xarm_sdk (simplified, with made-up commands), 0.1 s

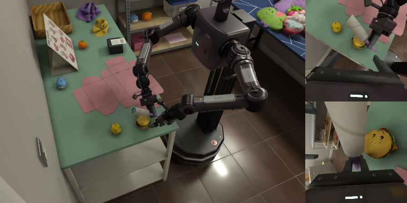R 494 139 852, -3 74 -67, 43 -60 -68, 21. L 519 240 945, 24 -52 -82, -91 -42 0, 110. Base. Camera 917 955 2015, -30 -59 -75, -91 41 4
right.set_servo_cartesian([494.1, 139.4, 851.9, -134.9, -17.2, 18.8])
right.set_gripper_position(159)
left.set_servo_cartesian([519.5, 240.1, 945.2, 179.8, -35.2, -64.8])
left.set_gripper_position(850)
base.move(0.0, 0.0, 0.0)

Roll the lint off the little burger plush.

right.set_servo_cartesian([537.4, 105.2, 872.0, -134.8, -17.3, 19.0])
right.set_gripper_position(2)
left.set_servo_cartesian([519.8, 239.4, 945.2, 179.8, -35.1, -64.9])
base.move(-0.1, 0.0, 0.0)
